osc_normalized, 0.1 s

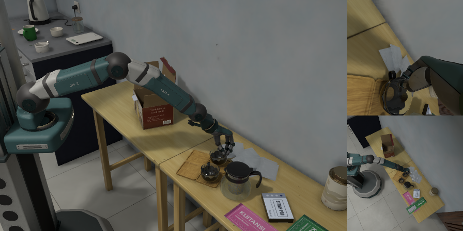R 795 22 50, 13 -29 -95, 90 43 -1, 0, tips 15 42 124, 21 53 124, 5 53 125. Base. Camera 550 -1075 923, 2 85 -53, 100 -3 -1

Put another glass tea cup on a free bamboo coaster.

[0.002, 0.000, -0.006, 0.000, 0.000, 0.000, 0.99, 0.000, 0.000, 0.000, 0.000, 0.000, 0.000, 0.000, 0.000, 0.000, 0.000, 0.000, 0.000]
